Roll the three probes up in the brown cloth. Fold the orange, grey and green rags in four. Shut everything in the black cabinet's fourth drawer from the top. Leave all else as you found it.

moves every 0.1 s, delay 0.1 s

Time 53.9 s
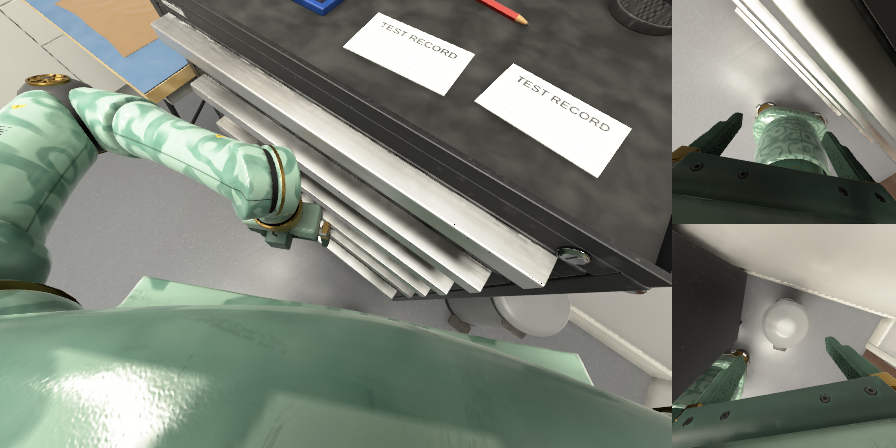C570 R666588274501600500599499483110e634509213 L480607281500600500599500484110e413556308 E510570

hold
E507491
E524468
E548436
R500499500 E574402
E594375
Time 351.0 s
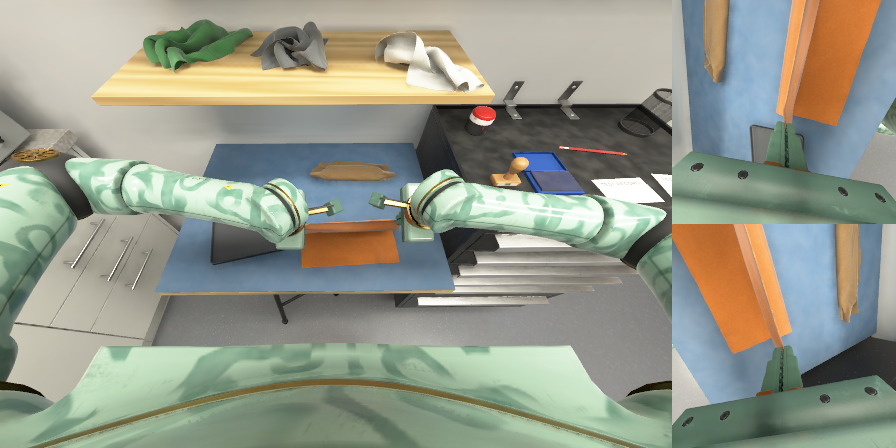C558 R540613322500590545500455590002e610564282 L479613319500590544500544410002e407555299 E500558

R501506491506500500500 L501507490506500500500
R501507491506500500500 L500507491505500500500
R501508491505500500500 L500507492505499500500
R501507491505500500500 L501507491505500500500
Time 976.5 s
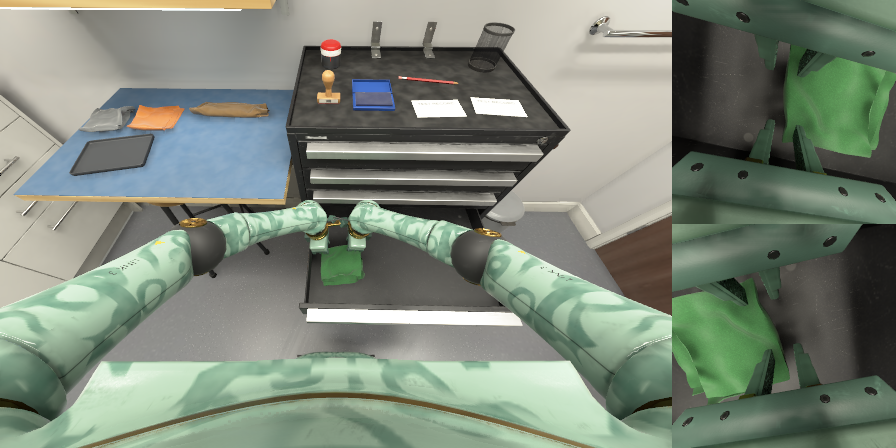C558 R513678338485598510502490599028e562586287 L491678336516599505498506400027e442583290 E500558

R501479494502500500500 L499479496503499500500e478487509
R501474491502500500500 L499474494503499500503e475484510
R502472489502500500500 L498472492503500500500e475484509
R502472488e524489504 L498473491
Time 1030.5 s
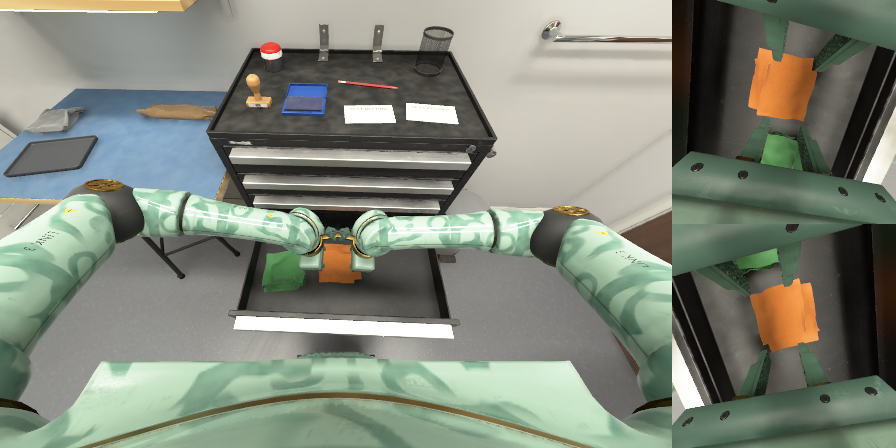C558 R513648313487597518504483598039e588574289 L490648314515598516496517401039e416566296 E500558

R497520502496500500500 L499520503496500500500
R497524503495500500500 L499525503495500500500
R497527502494500500500 L499527502495500501500
R497527502495500500500 L499527502495500501500
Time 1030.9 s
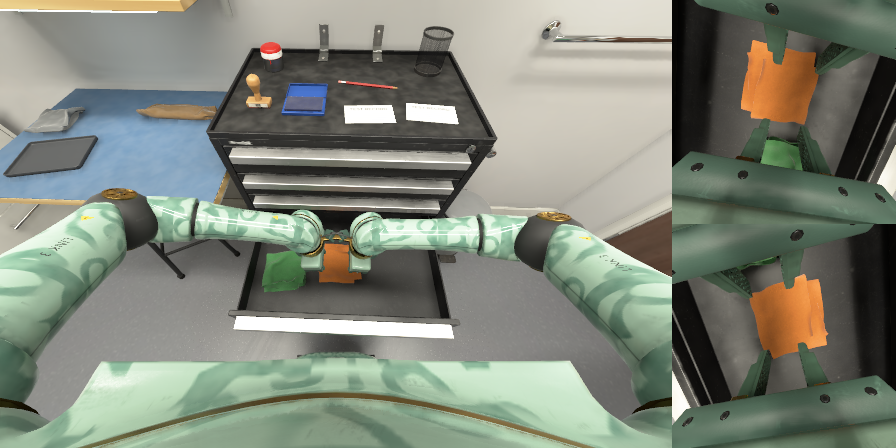C558 R512658314487598511504489599039e585577289 L489658315514599510496510401039e419570295 E500558

R498527501495500501500 L500526501495500500500
R499526501495500501500 L500526501495500500500
R500526500496500500500 L500526500496500500500
R500527500497500500500 L500526500497500500500
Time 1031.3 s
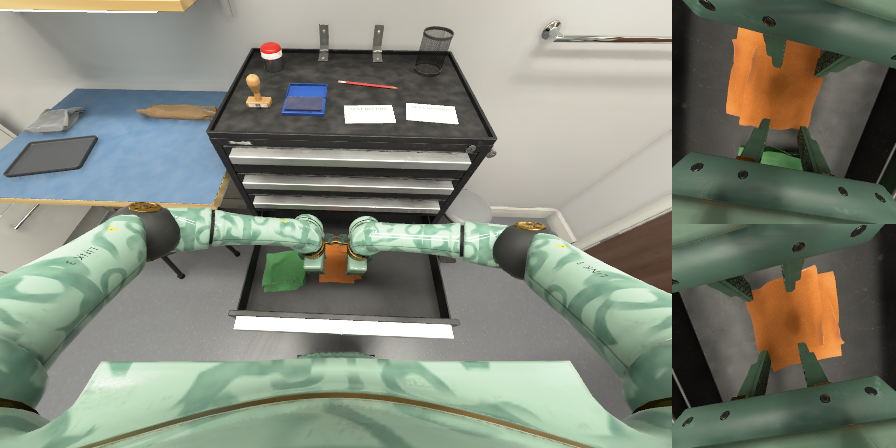C558 R512670315486599503504497600039e579582287 L489670316513599502496503400039e424575293 E500558

R500521500498500500500 L500521499
R500515500 L500515499
R500507499 L499507500500500500500
R500502499 L500502500
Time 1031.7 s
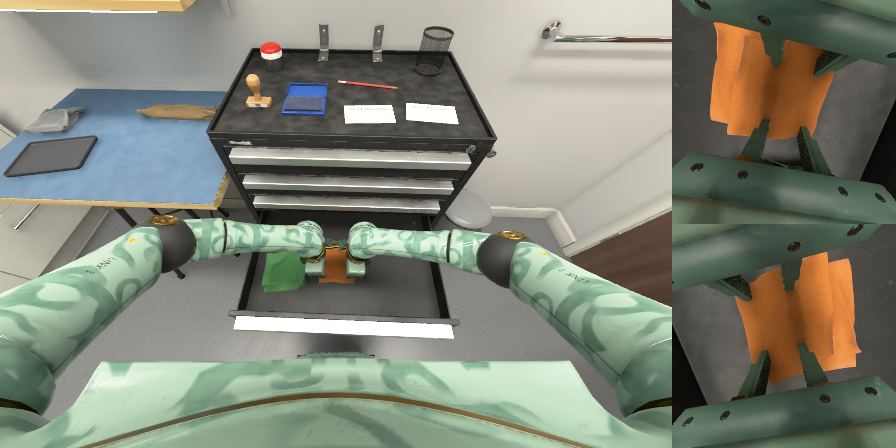C558 R512678315487599501504500600039e573586285 L489678316513599500496500400039e429581291 E500558

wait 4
R500500500
L500500500
hold
R500500500
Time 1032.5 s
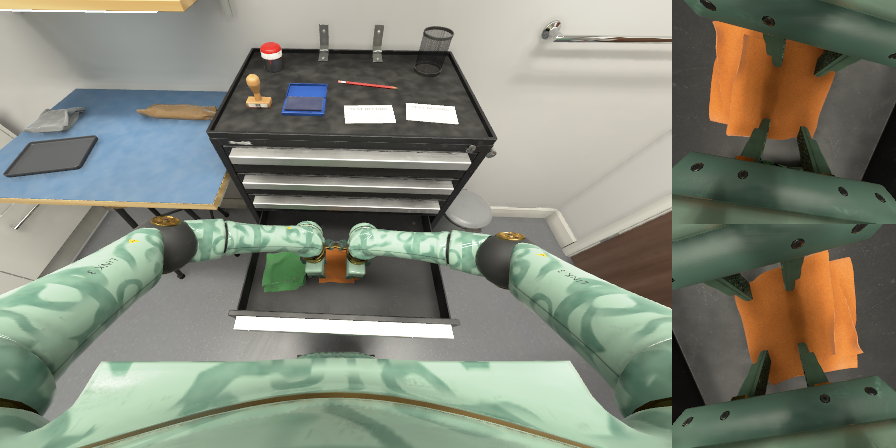C558 R512678315486599501504500600039e573586285 L489678316513599500496500400039e429581290 E500558

L500500499
hold
R500500499 L500501500
hold
R500501500
hold
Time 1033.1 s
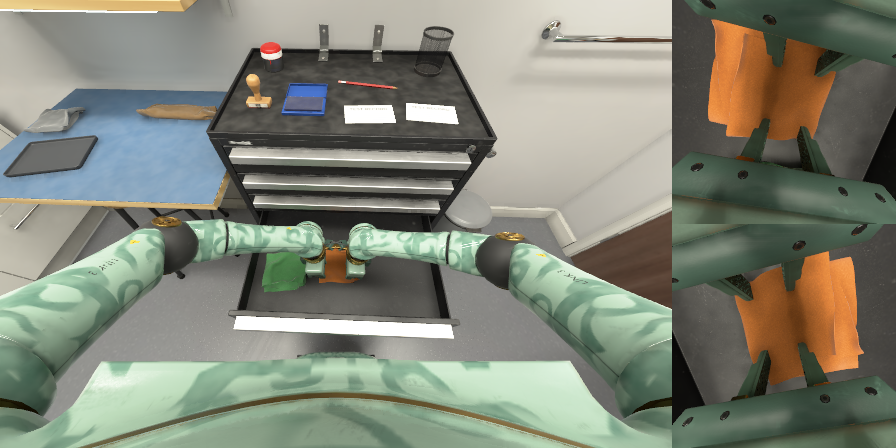C558 R512679315486599501504500600039e573586285 L489679316513599500496500400039e430581290 E500558

hold
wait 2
R500500502 L500500502
R501500504 L500500503
R501500504 L500500504
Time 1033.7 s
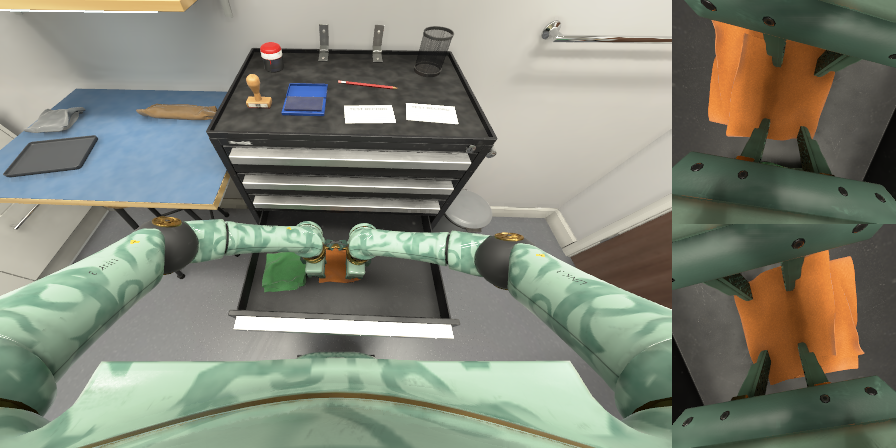C558 R512679315487599501504500600039e573587285 L489679316513599500496500400039e430581290 E500558

R501500504 L500500504
R500500504 L500500504
R501500504 L500501503
R501500503 L500501503
